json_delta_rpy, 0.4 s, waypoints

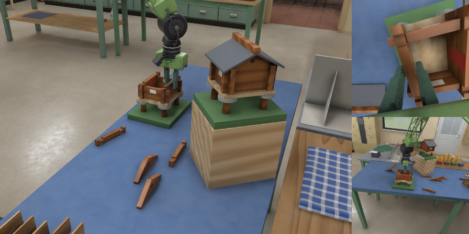R 863 219 119, 0 0 -100, -89 46 0, 23. Base. Camera 808 -998 676, 5 87 -49, 100 -5 2

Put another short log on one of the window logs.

{"arm": {"position": {"x": -1.2, "y": -1.9, "z": 22.1}}, "base": {"forward": 0.0, "left": -0.1, "turn_left": 0.0}}
